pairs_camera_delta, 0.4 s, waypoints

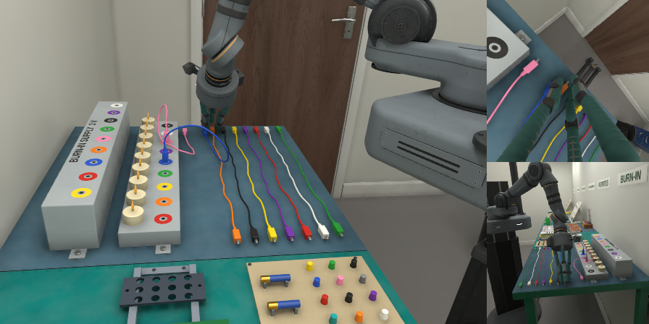R -89 -106 1099, -15 48 87, -10 -88 47, 21. Base. Camera 415, 6 -90 -44

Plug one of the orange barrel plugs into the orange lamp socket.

position x=+5 y=+15 z=-27 rotation rx=-0.2 ry=+0.0 rz=-0.1 grip=+1 | base forward=+0 left=+0 turn_left=+0.0
